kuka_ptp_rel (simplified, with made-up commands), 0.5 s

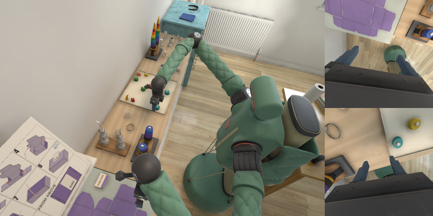R joints 113 39 -104 119 -74 82 86, 640 -73 126, 0 0 -100, -15 -99 0, 60. L joints 143 79 -109 113 113 -116 38, 544 524 349, 0 0 -100, 0 -100 0, 110. Torso joints 458. Base. Camera 502 733 1102, 7 -63 -77, -97 -23 10

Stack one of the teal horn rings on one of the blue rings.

R: PTP_REL {A1 1.34, A2 5.70, A3 -6.21, A4 2.30, A5 -2.53, A6 -3.25, A7 41.01}
L: PTP_REL {A1 -0.03, A2 0.02, A3 -0.02, A4 -0.04, A5 -0.03, A6 0.02, A7 -0.06}
